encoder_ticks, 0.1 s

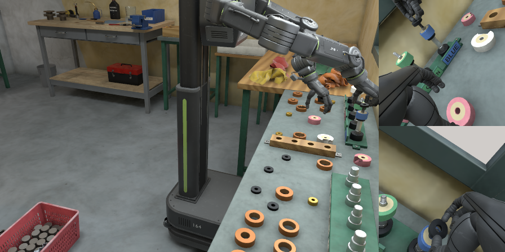R joints 80 42 -101 89 53 -43 70, 611 -157 143, -2 22 -98, 100 0 -2, 15, tips 14 19 91, 14 56 92, 5 37 57, -9 35 50, -18 34 46. L joints 66 19 -104 102 24 -65 83, 456 -40 64, 0 0 -100, -94 35 0, 63, tips 13 -1 104, 20 -77 105, 5 -77 105, -8 -33 55, -18 -33 50. Torso joints 779. Base. Camera 442 -1351 563, -35 83 -43, 92 39 0
2957,2528,897,3064,2650,1559,2846,15,14,19,91,14,56,92,5,37,57,-9,35,50,-18,34,46,2802,2265,862,3212,2322,1303,2995,63,13,-1,104,20,-77,105,5,-77,105,-8,-33,55,-18,-33,50,779,0,0,2048

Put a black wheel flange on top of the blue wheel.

2943,2521,895,3048,2645,1570,2844,11,14,21,90,15,53,91,5,37,56,-9,35,49,-18,34,46,2802,2265,862,3213,2322,1303,2995,63,13,-1,104,19,-77,105,5,-77,105,-8,-33,55,-18,-33,49,779,0,0,2048
